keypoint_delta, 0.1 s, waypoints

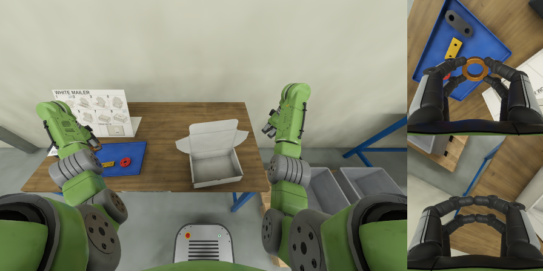R 356 567 452, 0 100 1, -83 0 -55, 0, tips 18 -8 130, 18 5 130, -18 6 130, -18 -7 130. L -583 615 401, 0 100 0, -65 0 76, 28, tips 19 22 145, 18 -22 145, -18 -23 145, -18 23 145. Base. Head 0 52. Camera 728, 0 79 61, 100 0 0

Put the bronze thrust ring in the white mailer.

R502500499498500500498500501t500501499i500497499m500497499r500503499 L561501491510500488491499510t499477490i500533484m500535484r500466484 B500500500
